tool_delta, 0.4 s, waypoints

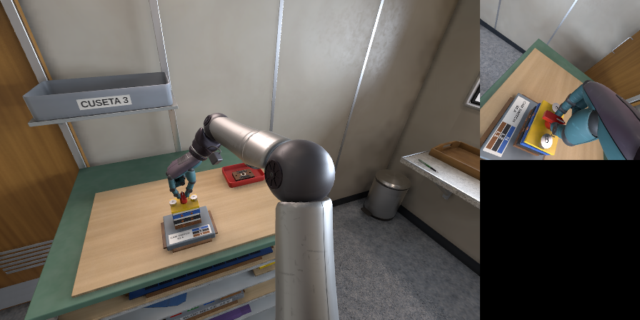R -174 476 533, -4 100 -2, -95 -5 -29, 1, tips 15 36 124, 16 59 126, 7 45 63, -10 42 56, -22 42 51. Base. Camera 626, 0 55 84, 100 0 0

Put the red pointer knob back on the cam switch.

R500499515500500500499t502514495i503486495m500500500r499500501l500500500 B500500500
